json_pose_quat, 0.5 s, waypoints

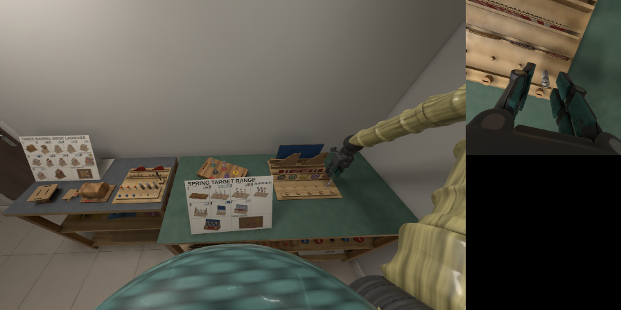R 663 -647 929, 0 0 -100, -5 -100 0, 37. Base. Camera 131 -8 1665, 70 -5 -71, -8 -100 0
{"arm": {"position": [0.663, -0.647, 0.929], "rotation": [0.001, -1.000, 0.025, -0.001], "gripper": 0.037}, "base": [0.000, 0.000, 0.000]}

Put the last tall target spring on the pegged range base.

{"arm": {"position": [0.642, -0.656, 0.909], "rotation": [0.000, -1.000, 0.025, -0.001]}, "base": [0.000, 0.000, 0.001]}
